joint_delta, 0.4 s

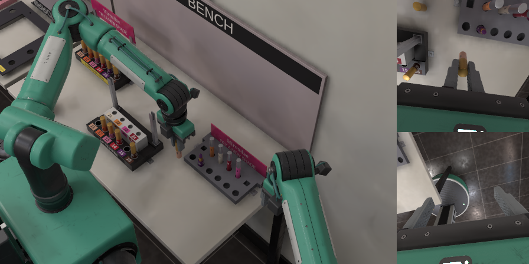R joints 109 63 -86 120 -71 103 -120, 459 -295 282, 0 0 -100, 0 -100 0, 110. L joints 107 39 -108 122 98 -77 85, 466 129 136, 1 -1 -100, 7 -100 1, 16. Torso joints 563. Camera -81 -697 1434, 37 50 -78, 78 -63 -3

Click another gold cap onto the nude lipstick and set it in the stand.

R500500500500499500500500 L548670482598509458429484
